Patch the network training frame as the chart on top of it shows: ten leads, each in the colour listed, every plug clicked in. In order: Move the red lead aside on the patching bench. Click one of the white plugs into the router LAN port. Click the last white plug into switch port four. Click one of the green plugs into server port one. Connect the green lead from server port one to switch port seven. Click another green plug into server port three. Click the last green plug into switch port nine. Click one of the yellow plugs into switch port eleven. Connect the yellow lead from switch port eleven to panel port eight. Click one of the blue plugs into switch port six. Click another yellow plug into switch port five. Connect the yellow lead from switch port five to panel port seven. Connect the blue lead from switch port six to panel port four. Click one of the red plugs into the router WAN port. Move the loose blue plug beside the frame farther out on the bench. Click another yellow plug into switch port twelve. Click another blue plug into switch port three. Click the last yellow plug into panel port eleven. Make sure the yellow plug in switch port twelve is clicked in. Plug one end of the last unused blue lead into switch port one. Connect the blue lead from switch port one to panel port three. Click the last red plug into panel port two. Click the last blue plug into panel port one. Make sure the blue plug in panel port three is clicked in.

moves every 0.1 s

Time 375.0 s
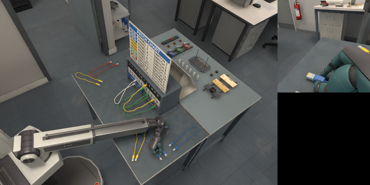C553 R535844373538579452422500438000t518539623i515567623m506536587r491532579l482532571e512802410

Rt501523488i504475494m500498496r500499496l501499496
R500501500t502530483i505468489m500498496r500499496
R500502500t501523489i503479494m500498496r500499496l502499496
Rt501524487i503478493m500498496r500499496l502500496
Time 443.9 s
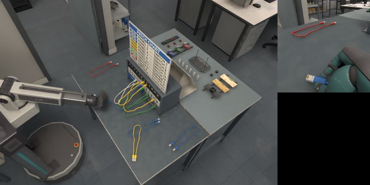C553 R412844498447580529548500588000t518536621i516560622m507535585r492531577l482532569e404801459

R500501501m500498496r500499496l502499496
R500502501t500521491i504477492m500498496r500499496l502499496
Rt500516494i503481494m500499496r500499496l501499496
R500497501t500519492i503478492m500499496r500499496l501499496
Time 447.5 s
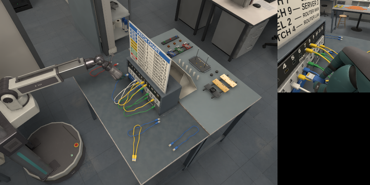C553 R472787505544582537560504420000t520536622i516559622m507533570r492529564l483531556e407751500

R539521520504510499500
R530519518502505499500
R516512510
R505504503t500528485
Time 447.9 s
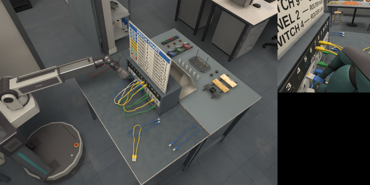C553 R485794512548580536552507415000t520536622i516559622m507533570r492529564l483531556e420757509

Rt499525488i505474490
Rt498517493i503483494m500500499l501500500
Rt497512496i502487496
Rt498513495
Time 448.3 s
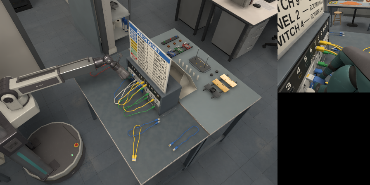C553 R485794512549580536552507415000t517535623i516559622m507532569r492529564l483531556e420757509

R501500501500499500500
R503500501499494500500t500515494l500500501
R505501501498490500500
R505501501498489500500
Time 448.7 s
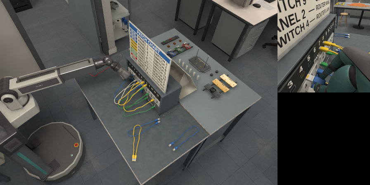C553 R486795513545580539560505420000t517535622i516559622m507532569r492528564l483531556e420757507

R505501502498490500500
hold
hold
hold
hold
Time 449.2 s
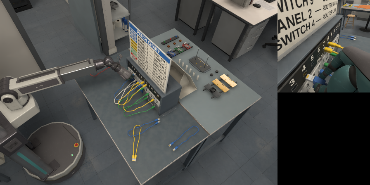C553 R487795513542581541566504425000t517535622i516559622m507532569r492529564l483531556e421758504

hold
R501499501501503502500
R503499502502506505500
R504499502502507506500
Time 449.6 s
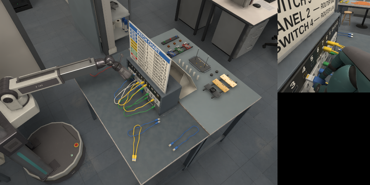C553 R487795513541582540562507422000t517535622i516559622m507532569r492529564l483531556e423756506

R503499502502506505500
R502499502501503503500
R502499502
R502500503
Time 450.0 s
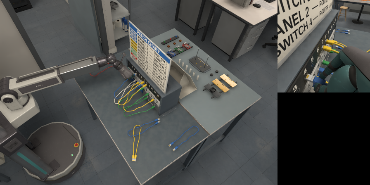C553 R488795514539583540557512419000t517535622i516559622m507532569r492529564l483531556e426754508

R501501503
R501502500t501515495i502488497
R502502498
R502500499
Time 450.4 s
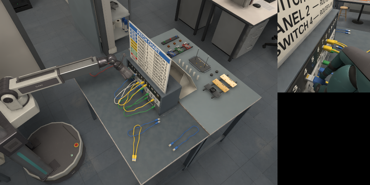C553 R489795514539583540557512419000t517535623i516559622m507532569r492529564l483531556e427755508

R502497501
R501496503
R500497504t502517493i502487496
R500500503t502520492i502484495
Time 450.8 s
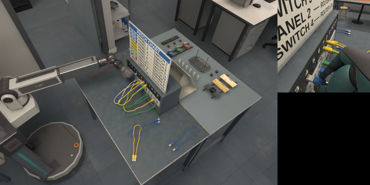C553 R489794514539583540557512419000t517535622i516559622m507532569r492529564l483531556e427754508

R501503502t503522490i504480493
R502504501t503524489i504477491
R502502500t502527487i502473489
R502500502500500500500t502529485i498469485
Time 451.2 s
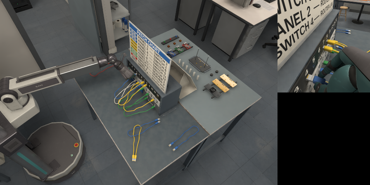C553 R490795514539583540557512419000t517536622i518559622m507532569r492529564l483531556e427755508

R501499502t504526488i502473489
Rt504517493i501482494
Rt504513495i501488496
R501500501i502489497
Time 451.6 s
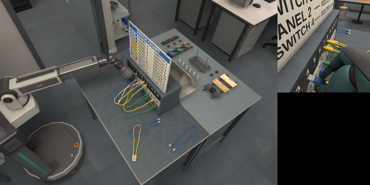C553 R490795515539583540557512419000t517535622i516559622m507532569r492529564l483531556e428755508

hold
hold
Rt504517493i502484495
R501500501500500499500t505523489i504478492m500500501
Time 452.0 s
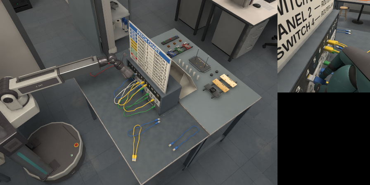C553 R490795515540583540557512419000t517536622i516559622m507532569r492529564l483531556e428755508

R501500501497501494500t506533482i506468485l501500501
R501500501496502488500t507538478i508463481
R501502500504503480500t508540474i510460477
R500504499513502474500t508540474i509460477
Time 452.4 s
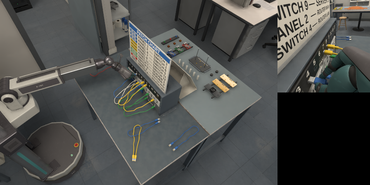C553 R490794515554575538556502417000t516536622i516558622m507532570r492529564l483531556e421761509

R500504499518502472500
R501504500519502474500
R502503502513501484500
R503502503506501495500t508543472i510458474
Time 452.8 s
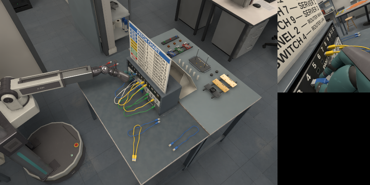C553 R491795515575541551555503417000t516537621i516558622m507532570r492529564l483531556e412775504

R503500503504501500500
R503499505504502502500
R503500506503502502500
R503501508503502502500
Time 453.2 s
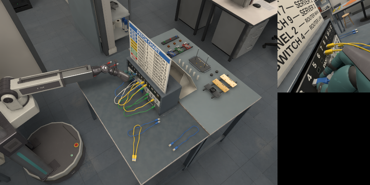C553 R491795516576541551553509415000t513539621i516561622m507532570r492529564l483531556e413775505

R505502507503501502500
R507502505502501502500
R508501503
R508500503501500501500
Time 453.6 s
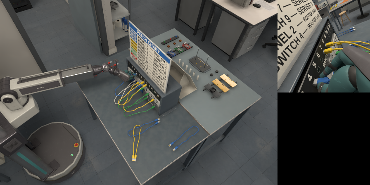C553 R491795516576541551551512415000t512540621i516561622m507532570r492529564l483531556e414774506

R508499505
R507499508
R506501510
R505503510
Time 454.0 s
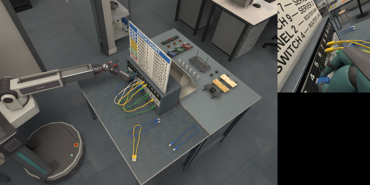C553 R492794518576541551550513415000t511541620i516563622m507532570r492529564l483531556e415773507

R505502506
R505501503
hold
R505502503
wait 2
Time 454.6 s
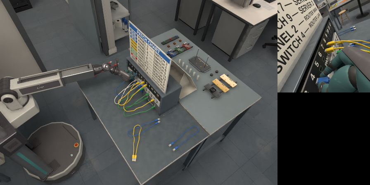C553 R492794517576541551551513415000t511541620i516562622m507532570r492529564l483531556e415773507

R504502501495497496500
R503502497491494493500
R501502496
R499501496498499499500
